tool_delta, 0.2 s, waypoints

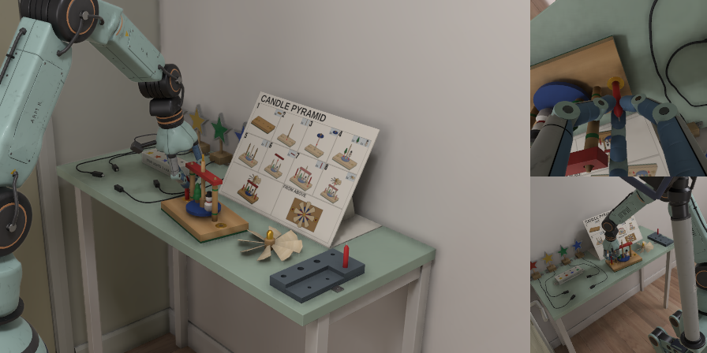R -169 653 1575, 20 97 13, 26 -18 95, 4, tips 0 -12 146, 9 5 146, -7 4 146. Base. Camera 724, 1 38 93, 100 -2 0

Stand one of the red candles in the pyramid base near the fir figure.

R501499507t500516491i482485486m518491489 B500500500
